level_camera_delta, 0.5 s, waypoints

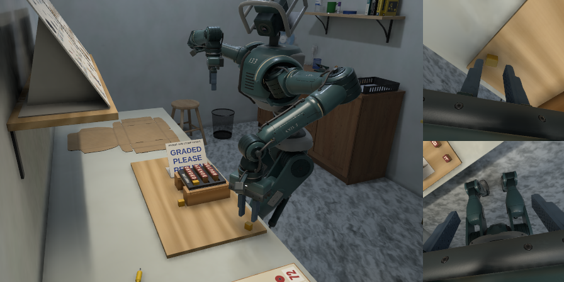R 9 338 1452, 0 100 0, -7 0 100, 110. L 111 564 810, 0 100 0, -78 0 62, 32. Base. Camera 628, 0 39 92, 100 -1 0

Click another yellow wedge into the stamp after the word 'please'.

R500500500 L501527497500502500500 B500500500
